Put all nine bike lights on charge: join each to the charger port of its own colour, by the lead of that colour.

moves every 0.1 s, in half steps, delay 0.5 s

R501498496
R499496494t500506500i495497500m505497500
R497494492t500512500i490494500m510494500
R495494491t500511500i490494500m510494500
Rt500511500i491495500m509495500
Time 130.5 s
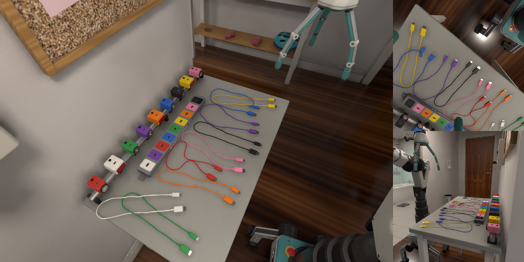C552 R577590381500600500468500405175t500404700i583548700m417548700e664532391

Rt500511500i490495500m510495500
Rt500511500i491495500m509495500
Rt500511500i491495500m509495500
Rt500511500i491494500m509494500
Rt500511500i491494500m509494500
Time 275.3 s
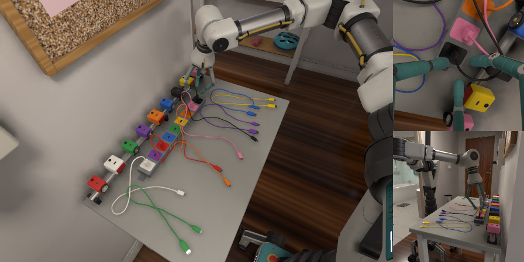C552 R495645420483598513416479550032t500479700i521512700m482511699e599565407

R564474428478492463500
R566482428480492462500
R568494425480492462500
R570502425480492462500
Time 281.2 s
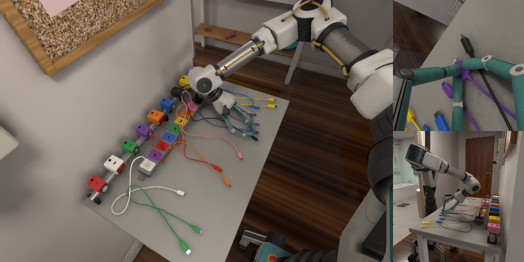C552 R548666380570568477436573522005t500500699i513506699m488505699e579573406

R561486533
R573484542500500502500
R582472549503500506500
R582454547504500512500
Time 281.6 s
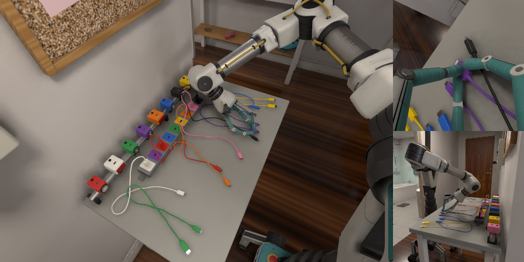C552 R549664381569568477435573522006t500501698i513506699m488506699e580571406

R563426533507502517500
R537402515509502521500e607492486
R507388493511504523500
R488384473512504525500
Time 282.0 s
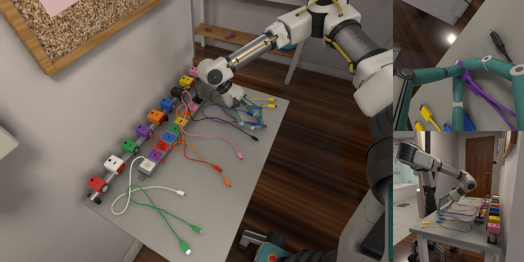C552 R558661386569568477435573522006t500501698i513506699m488506699e591571407

R472388458510504527500
R460396449510504527500
R449406441510504527500e505464493
R442416434510504527500e489454496
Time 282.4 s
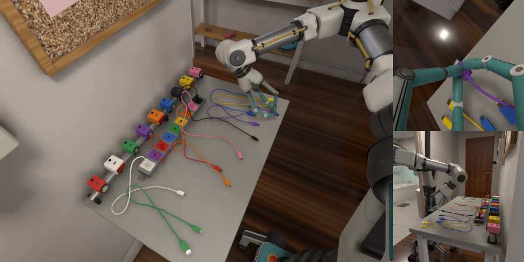C552 R569652393562575478429566525006t500501698i513506699m488506699e613571407

R433428429510504527500
R427438426510504527500
R420450425510504527500
R416458423510504525500
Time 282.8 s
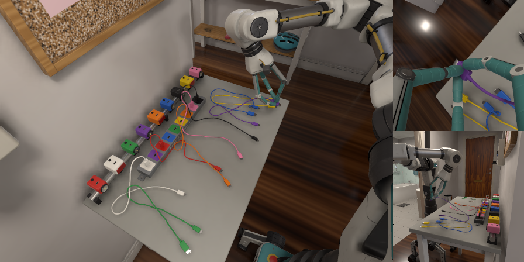C552 R565633388548586482420552530006t500501698i513506699m488506699e621569405

R412468424510504525500
R410476424510504525500e443452494
R406484425510504525500e438450491
R402490427509504523500
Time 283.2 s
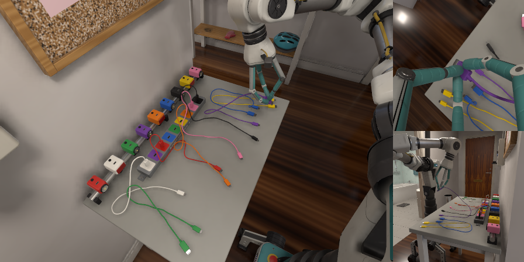C552 R553621377534593487413536535006t500501698i513506699m488506699e618560404

R401500430507502523500
R401508432507502523500
R402514436510502525500
R400520438510504525500e423476483
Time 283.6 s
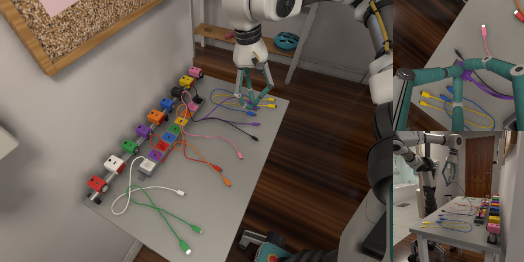C552 R537616365520598493410521539006t500501698i513506699m488506699e607551404

R401528442512504527500
R401534446512504527500
R404542451512502529500
R405546455512504529500
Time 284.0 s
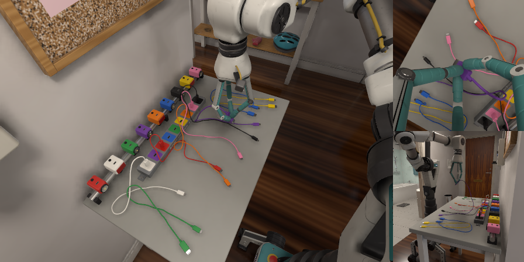C552 R519616353506600498409507541006t500501698i513506699m488506699e593543401

R407552461513504531500
R410558467515504530500e427522484
R416562476515504532500e431530484
R425564483515504530500
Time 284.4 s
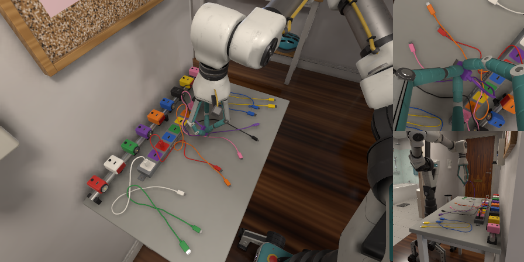C552 R501620344492600505410491543006t500501698i513506699m488506699e578538397

R436562489514502528500
R449556493514502526500
R461548498512502525500
R471538498509502521500
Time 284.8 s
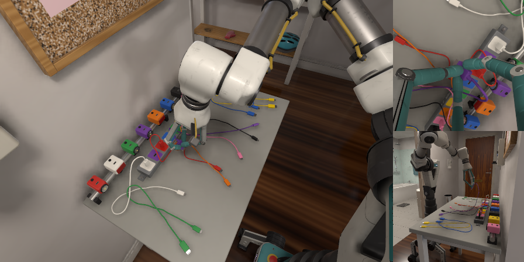C552 R484629338476596513414473543006t500501698i513506699m488506699e563540393

R482524501
R492510499
hold
hold
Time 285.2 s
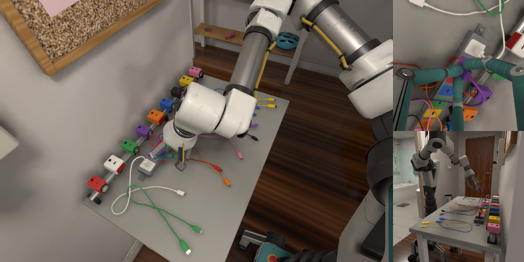C552 R471640336461590522421456542006t500501698i513506699m488506699e552547390

hold
hold
R497512494503500504500
R493528493505500505500e485520496
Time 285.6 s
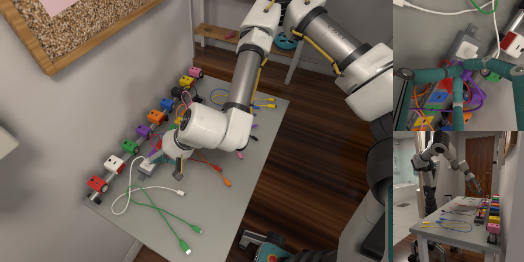C552 R466645337454585525425447541006t500501698i513506699m488506699e548552389

R489550494508500513500e473542494
R490564497513500520500
R492568499514500526500e474592502
R494564501514500526500e483608507
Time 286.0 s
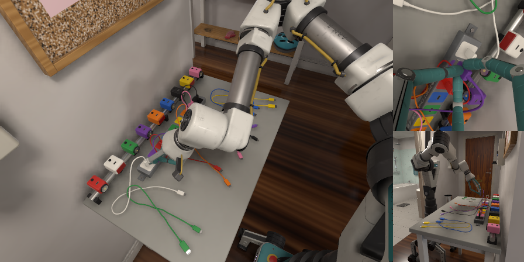C552 R466645337453585525426447541006t500501698i513506699m488506699e548553389

R492550501509500519500e498598512
R492538501e503576510
R490520503e509550509
R492510503e511534508
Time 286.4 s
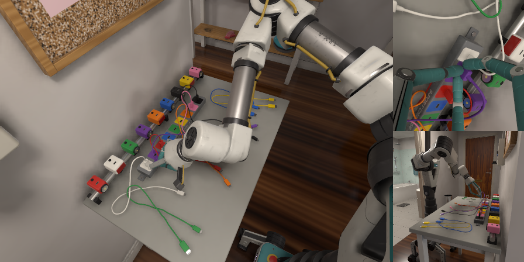C552 R464653337447579530430439538006t500501698i513506699m488506699e544558388

Re509518505
hold
R496500501
hold
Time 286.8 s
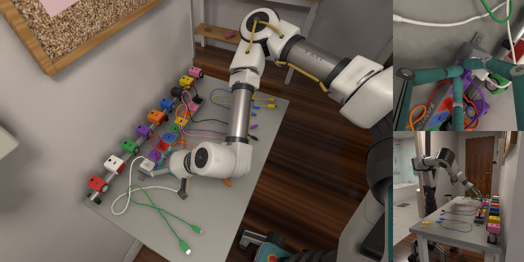C552 R462661337439572533437431535006t500501698i513506699m488506699e541574389

Ri484491494m515497495
Rt500510496i485490494m514500496
R494496501t500505498i492495497m507500498
R492494503t500499500i500501500m500499500
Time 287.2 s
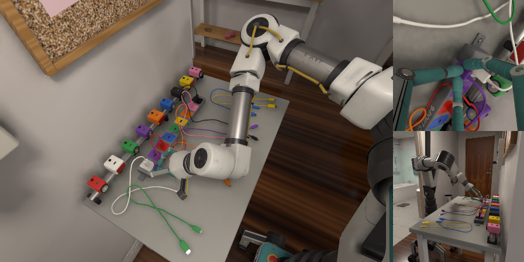C552 R461662338439572533437431535006t500501698i513506699m488505699e542578390

R489490506i502505501m499500500
R487490506t500498500i503506501m498501500
R487488506t500499500i502505501m498503500
R487488506500500498500t500500499i502502500m498504500
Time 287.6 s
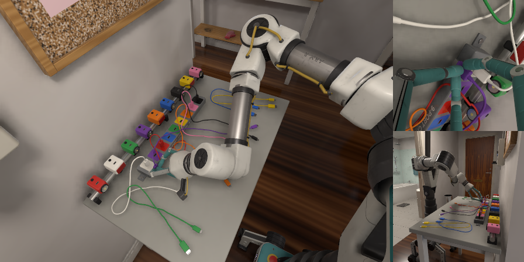C552 R461662338439572533437431535004t500502698i512505699m489502698e542578390

R483488509497500492500t500491499i505504500m495508501
R481488509491500483500t500489499i504503500m494509501
R479488511486500476500t500490500i501501500m497506501
R481490509484500470500t500494501i498499501m501502501
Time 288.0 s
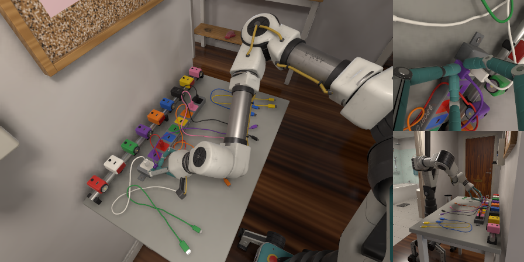C552 R461661338439572533437431535009t500496699i514507699m487500698e543578390

R485490506486500476500i497498501m503499501
R490492501492500485500i497498500m504498500
Rt500503500i497498500
Rt500504500
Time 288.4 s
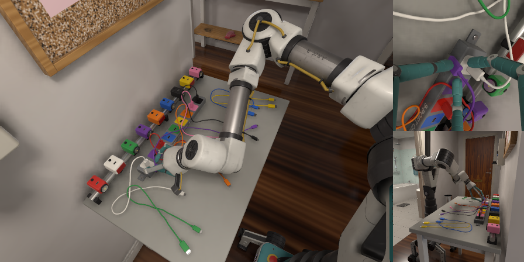C552 R458660339444577531433436537027t500483699i519511699m481509699e543575390

Rt500500499i495497500m504498500
Rt500500499i495497499m504498500
Ri495497500m504498500
R500498498t500499500i495497500m504498500
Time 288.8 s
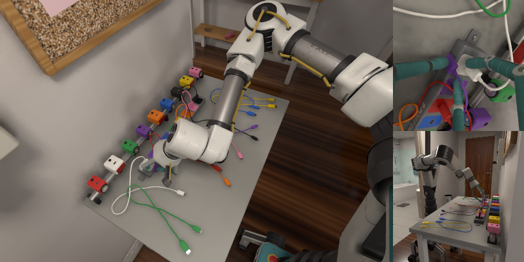C552 R457660340454585525425448541026t500477700i515509700m485509700e543570390

Ri496498500m504498500
Ri495497500m504498500
Ri495497500m504497500
Ri495497500m504497500
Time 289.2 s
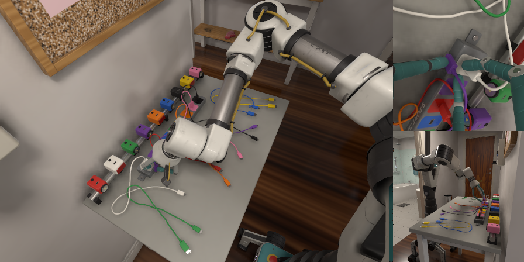C552 R457660340455586525425448541019t500477699i510506699m489507699e543570390

Ri494497499m505497499
Ri495498499m506498499
Rm507498499
Rm507498499
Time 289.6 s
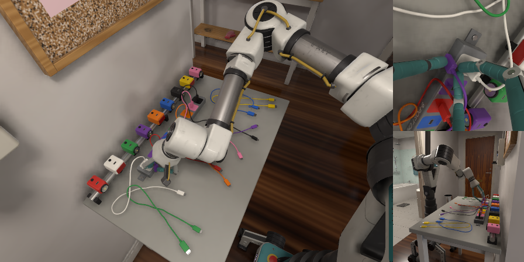C552 R457660340455585525425448541012t500475699i505502700m493504700e543570390

Rt500504499i491497496m508497496
Rt500507498i487495494m511495494
hold
Rt500506499
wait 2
R500498498500500500500
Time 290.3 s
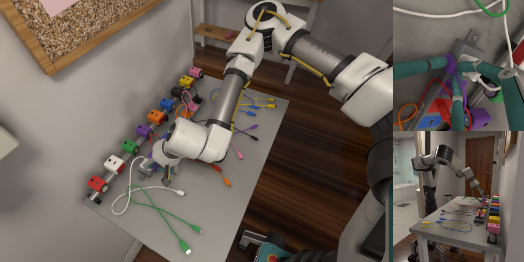C552 R457660340455585525425448541009t500476699i504499701m495501701e543570390

hold
R502498498
R503498495
R505490495500500498500
R509476493497500494500e506478501
R512458496495500491500e510462501
R514444500492500485500
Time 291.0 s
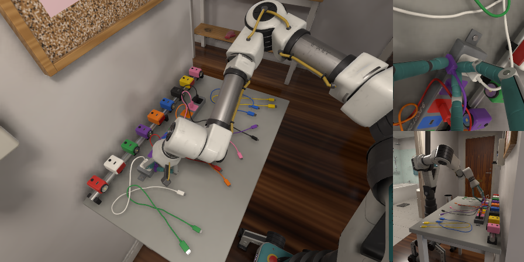C552 R457660340455586525425448541008t500478699i503499700m495500699e543570390

R513434506489500481500t500505499i486495495m513496496
R510428515489500477500t500506498i485494494m514495495
R506430525489500477500t500508498i484494493m516494494
R500440540489500477500t500509497i482493492m518493492
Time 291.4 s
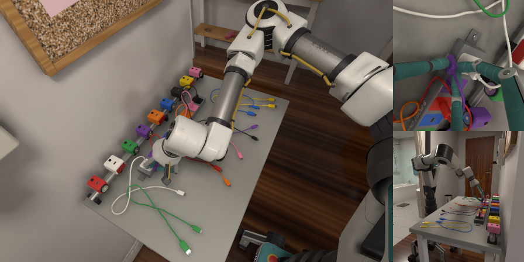C552 R458658340456587524424450542007t500479699i503499700m495500699e544568390

R489458550487500478500t500510497i481492491m519493492
R475482552487500480500t500510497i479491491m520492491e502488498
R470504543489500483500t500511497i478490490m521491491e489500494
R472518530494500489500t500512497i477490489m523490490e483510492
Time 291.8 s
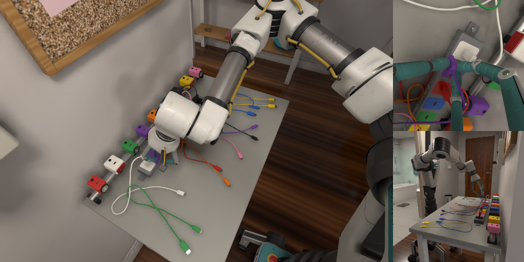C552 R461648341466592519419461544006t500480698i502498700m495500700e547560391

R480520517t500514496i476489488m524490489
Ri474488487m526489488
Rt500516495i473487486m527488487
Ri471487485m528487486
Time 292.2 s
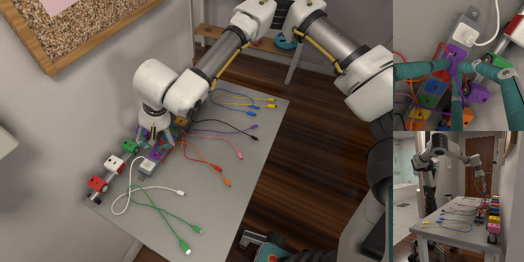C552 R459642349478597511415475546006t500481698i502498700m495499700e550555392

Rt500518494i470486484m529487485
Rt500519494i469485483m531486484
R499498496t500520493i468484482m532486483
R497498492504500501500t500521493i467484481m533485482
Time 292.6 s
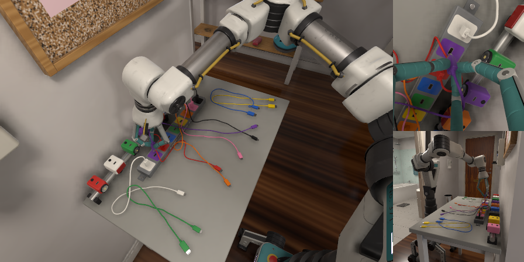C552 R456645352482598510414480547005t500481698i502498700m495499700e547557390

R492498489506502501500t500522492i465483480m534484481
R488502484510502501500i464482479m536483480
R483506482512504500500t500523491i463481478m537483479
R485514482514504500500t500524491i462481477m538482478
R488520486514504500500t500525490i461480475m539481476
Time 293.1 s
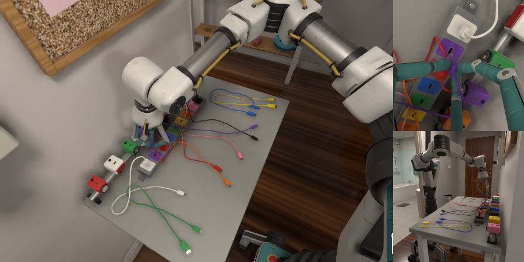C552 R456645352482598510414479547004t500482698i502498700m495499700e547557390

R495526493514502500500t500526490i460479475m540481476
R502528498514502500500t500527489i459479473m541480474
R508526501514502500500i458478472m542479473
R510522503514504500500t500527489
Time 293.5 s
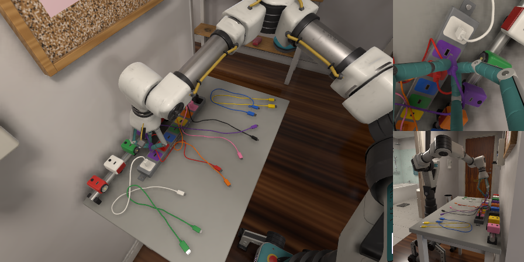C552 R454646351482597515415477547004t500482698i502498700m495499700e544556388

R510516503514504500500
R508512503510502501500
R505508503
R502504502
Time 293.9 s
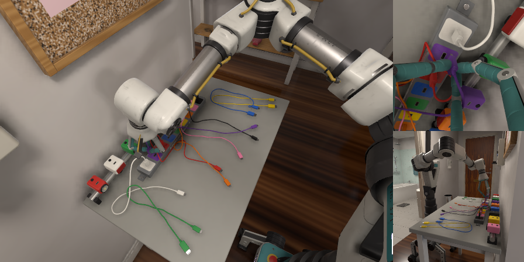C552 R452650350482596523416473546003t500483697i502499700m495499700e539557384

R502504502502500500500
R500504502
R500504500
R500504498
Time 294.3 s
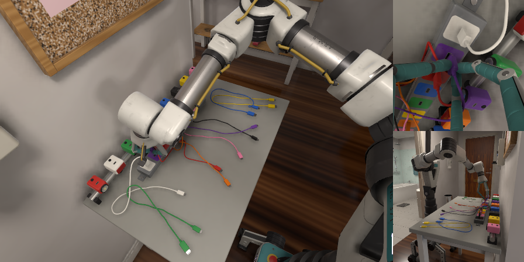C552 R454653352483594531416469546003t500483697i501499700m495499700e536558383

R500504498
hold
hold
R500500498495500495500t500532486i453475466m548476467
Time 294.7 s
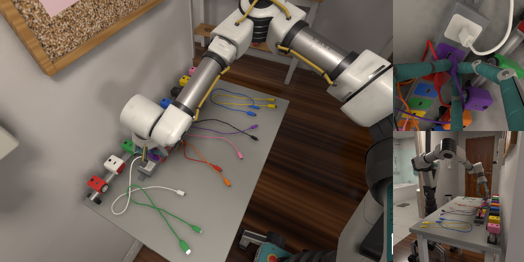C552 R454654352482593532416469545003t500483697i502499700m495499700e536559383

R498500498492500487500t500536483i448472460m552473462e493498493
R500502498t500537483i447471459m553472461
R502502498m553472460
R507508495i447471458
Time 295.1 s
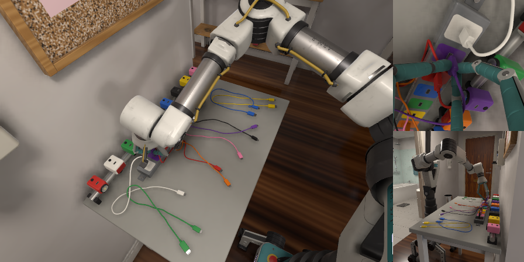C552 R454655352483593532416469545003t500483697i502499700m495499700e536559383

R507514495
R509522493
R509526491
R509530491m554471460
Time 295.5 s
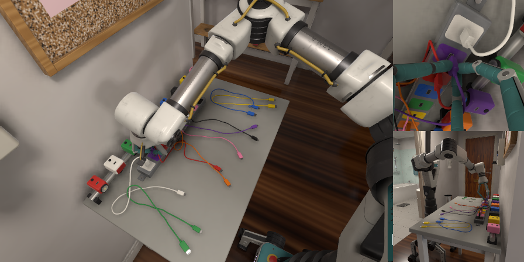C552 R454655352487595529415474546001t500485696i501499700m495500700e535559382

R505526493
R505522495t500531486
Rt500531487
R506520497
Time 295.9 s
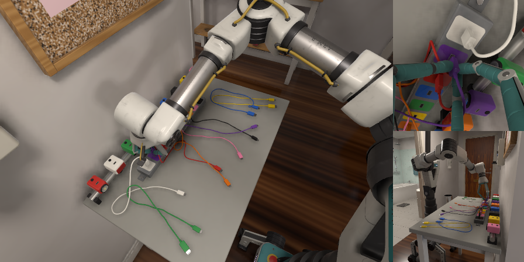C552 R454656352487595529415475546000t500486695i501500700m495501700e535559382

hold
hold
hold
R506514497t500525491i453472466m546473468
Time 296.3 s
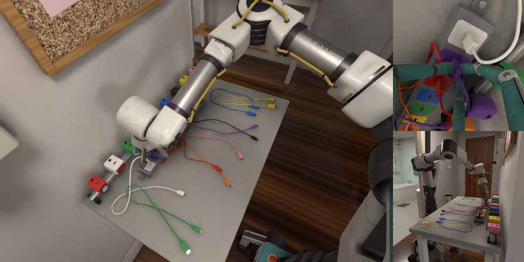C552 R455658352487595529415474546000t500489693i502502700m496503700e535560382

R506512497t500521493i457474470m542475472
R500504500t500516497i468481480m531481481
R496496501t500505502i492494493m509494494
R494496501t500498505i509504498m493503499
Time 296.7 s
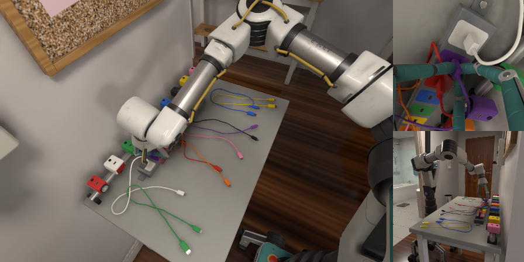C552 R455658352487595529415474546000t500489693i502502701m496503700e535561382

R494496501t500498504i510505499m491504500
R498490500494500501500t500500502
R504484499488498502500
R508478501479496505500t500503500m499501500
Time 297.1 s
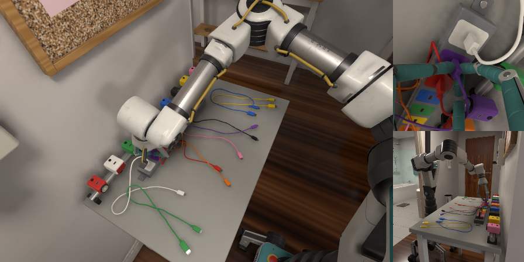C552 R455658352487595529415475546001t500488694i502502701m496503700e535560382

R512472502475496506500t500504500
R512472502475496506500t500503499e550500537
R510478501478496503500e541500528
Rt500499499
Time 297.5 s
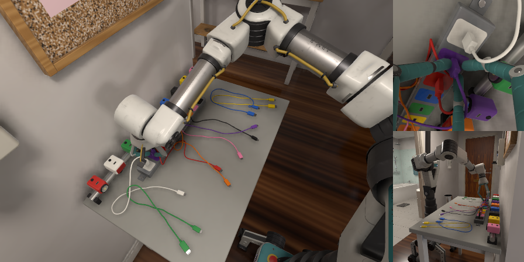C552 R454658352488595528415476546017t500482700i512507699m488506700e535560382

R503494495494498501500
Rt500499500
Rt500502500i498499500m503499500
Rt500504500i496498500m505497500
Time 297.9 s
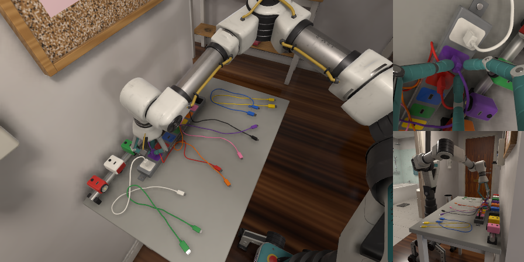C552 R456654352485598515414480547016t500486700i513507699m487507700e542560388

Rt500504500i496498500
Rt500504500i496498500m505497500
Rt500504500i496498500m505497500
Rt500504500i496497500m505497500
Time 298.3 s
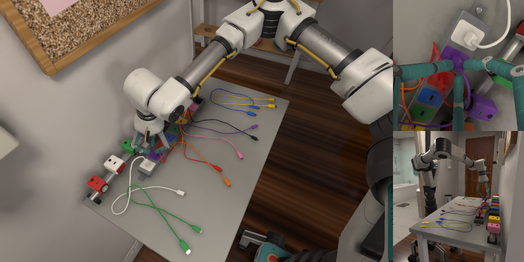C552 R456653351484598509414482547016t500485699i513507699m487507700e545560390

Rt500504500i500499500m500500499
Rt500501500i498499499m503498499
Rt500507497i489494495m511494495
Rt500512495i482490492m519489492
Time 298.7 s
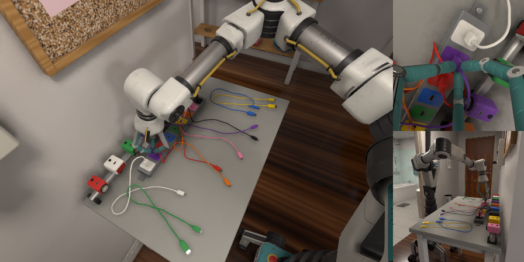C552 R456653351484598509414482547006t500490699i508505699m493504700e545560390

Rt500516493i477487490m523487489
hold
R500500498
hold
hold
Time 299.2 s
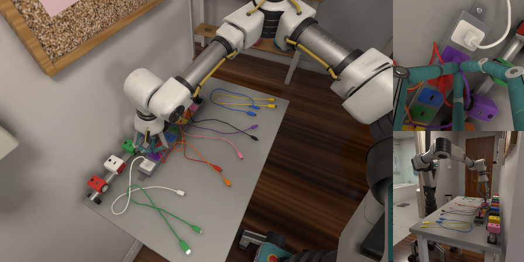C552 R456653351484598509414482547002t500494699i508504700m494503700e545560390

hold
hold
R502502498
hold
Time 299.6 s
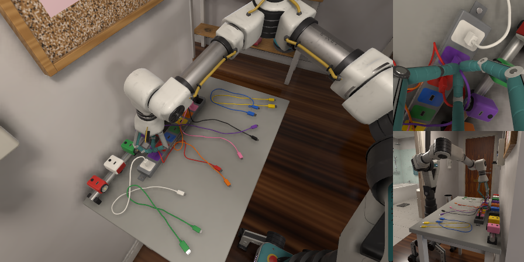C552 R456653351484598509414482547000t500495698i508503699m495502700e545560390

hold
R502504498t500516493i475486488m525486487
R502506498t500517493i474486488
R502510498
R502514498
R502520498
R504522497
R504524497
R502524498
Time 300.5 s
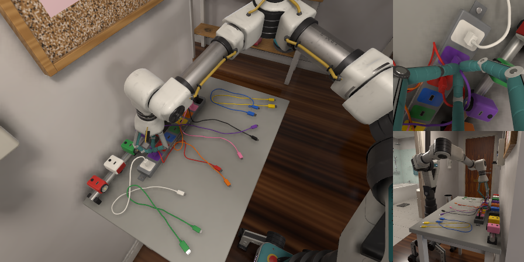C552 R456653351484598509414482547000t500496698i508503699m495502699e545560390

R501524496
hold
hold
R499510496t500513494i478488489m522488489
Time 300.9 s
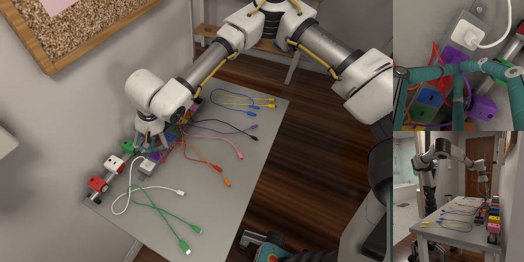C552 R456653352484598509414481547000t500496698i507504699m495502699e545561390

R500496498t500501498i491495495m508496495
R498494498t500488501i506504500m493505500
R500492498t500483502i511507501m487508501
Rt500485503i512508502m486509502
